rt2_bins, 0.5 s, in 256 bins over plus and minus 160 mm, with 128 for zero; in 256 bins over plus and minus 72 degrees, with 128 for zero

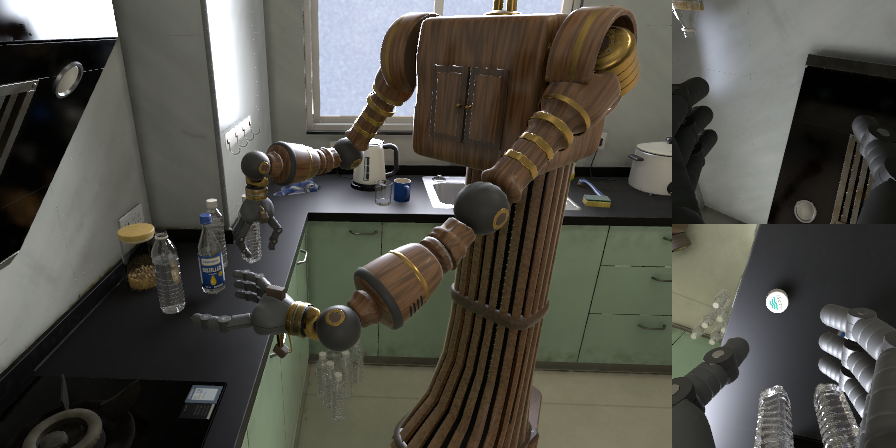R 457 -425 147, 4 0 -100, 96 -26 4, 55, tips 0 -37 145, 23 36 146, 0 35 146, -23 36 146. L 737 -92 245, 46 -89 0, 89 46 1, 111, tips 0 65 145, 23 -64 146, 0 -64 147, -23 -63 147. Camera 1058 611 714, -60 -70 -39, -76 65 -1

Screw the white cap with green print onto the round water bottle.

0 122 126 120 128 131 132 142 128 128 128 128 128 128 128 128 128 128 128 128 128 128 128 128 128 128 29 128 128 128 128 128 128 128 128 128 128 128 128
